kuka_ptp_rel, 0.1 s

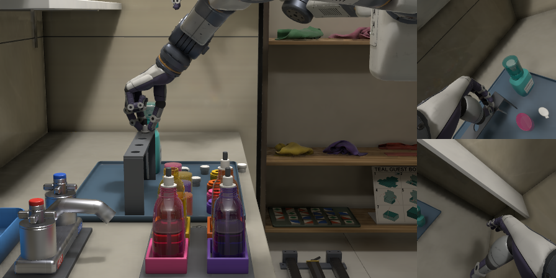R joints 83 50 -49 105 -115 100 -137, 569 -258 393, 0 0 -100, 100 0 0, 96, tips 15 -12 123, 21 106 124, 4 106 125, -13 107 122, -28 104 102. L joints 98 39 -117 103 50 -47 72, 610 135 137, 5 -1 -100, -97 22 -5, 7, tips 15 -34 124, 24 -55 126, 6 -57 126, -10 -40 62, -21 -39 56. Torso joints 716. Base. Camera 244 1483 377, 16 -97 -19, -99 -17 0

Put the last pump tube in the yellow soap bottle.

R: PTP_REL {A1 -0.03, A2 0.04, A3 0.01, A4 0.07, A5 0.00, A6 -0.01, A7 0.03}
L: PTP_REL {A1 2.18, A2 0.46, A3 0.71, A4 0.67, A5 2.98, A6 -1.13, A7 -1.84}
L: GRIP(0.0)
